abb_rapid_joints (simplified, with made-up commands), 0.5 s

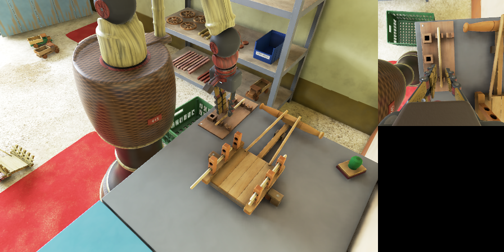R joints -23 -1 50 111 29 21 -105, 373 194 61, -3 17 -99, 98 19 0, 24. Torso joints 256. Base. Camera 856 -344 689, -56 43 -71, 61 79 0
MoveAbsJ [-22.6,-1.2,49.8,110.5,28.5,20.7,-105.1], v10, fine, tool0;
g_MoveTo 24.5;
Set_torso [255.7];
Set_base [0.0,0.0,0.0];

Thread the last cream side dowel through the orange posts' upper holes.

MoveAbsJ [-22.7,0.1,53.1,108.2,31.4,18.8,-108.6], v50, fine, tool0;
